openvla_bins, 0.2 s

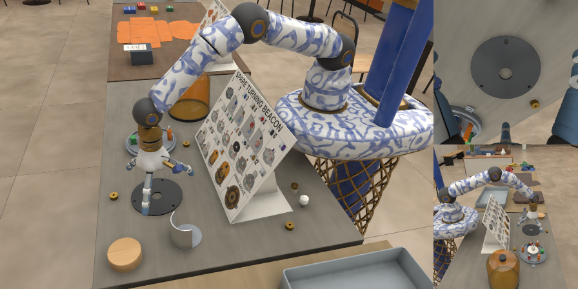R -177 122 959, -3 80 60, -91 22 -34, 142, tips 0 -109 127, 95 54 129, -95 55 129. Base. Camera 722, 4 -80 -60

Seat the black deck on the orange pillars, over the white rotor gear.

128 130 129 128 128 128 255 128 135 134 121 124 132 135 124 133 128 128 128
